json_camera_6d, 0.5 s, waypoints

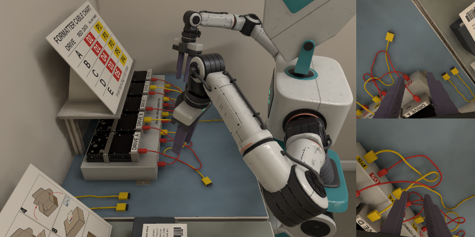R 19 -186 1242, -16 90 41, 78 37 -51, 32. L 10 71 762, -20 70 69, -53 52 -68, 44. Base. Camera 722, -1 -80 -60
{"right": {"position": [0.019, -0.186, 1.242], "rotation": [0.609, -0.244, 0.755, 0.778, 0.370, -0.508], "gripper": 0.032}, "left": {"position": [0.010, 0.071, 0.762], "rotation": [0.826, 0.500, -0.261, -0.526, 0.516, -0.676], "gripper": 0.044}, "base": [0.000, 0.000, 0.000]}

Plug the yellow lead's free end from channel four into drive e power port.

{"right": {"position": [0.103, -0.155, 1.197], "rotation": [-0.115, -0.361, 0.926, 0.992, -0.085, 0.090], "gripper": 0.032}, "left": {"position": [0.010, 0.071, 0.761], "rotation": [0.826, 0.500, -0.261, -0.526, 0.516, -0.676], "gripper": 0.044}, "base": [0.000, 0.000, 0.000]}
